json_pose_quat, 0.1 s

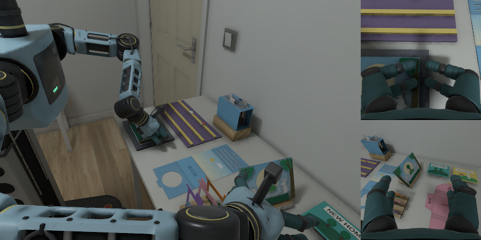R 579 -504 223, 73 45 -51, 52 -85 0, 112, tips 19 -66 131, 19 66 131, -19 66 131, -19 -66 131. L 455 -1 6, 58 17 -80, 27 -96 -1, 14, tips 19 15 109, 19 -15 109, -19 -13 106, -19 15 109. Base. Camera 363 -705 565, 19 81 -56, 98 -21 3
{"right": {"position": [0.579, -0.504, 0.223], "rotation": [0.134, -0.837, -0.235, -0.476], "gripper": 0.112, "thumb": [0.019, -0.066, 0.131], "index": [0.019, 0.066, 0.131], "middle": [-0.019, 0.066, 0.131], "ring": [-0.019, -0.066, 0.131]}, "left": {"position": [0.455, -0.001, 0.006], "rotation": [0.046, -0.940, -0.126, -0.313], "gripper": 0.014, "thumb": [0.019, 0.015, 0.109], "index": [0.019, -0.015, 0.109], "middle": [-0.019, -0.013, 0.106], "ring": [-0.019, 0.015, 0.109]}, "base": [0.000, 0.000, 0.000]}

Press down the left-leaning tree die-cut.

{"right": {"position": [0.580, -0.504, 0.223], "rotation": [0.134, -0.837, -0.234, -0.476]}, "left": {"position": [0.455, -0.002, 0.004], "rotation": [0.045, -0.940, -0.126, -0.315], "index": [0.019, -0.016, 0.109], "middle": [-0.019, -0.017, 0.111], "ring": [-0.019, 0.015, 0.110]}}
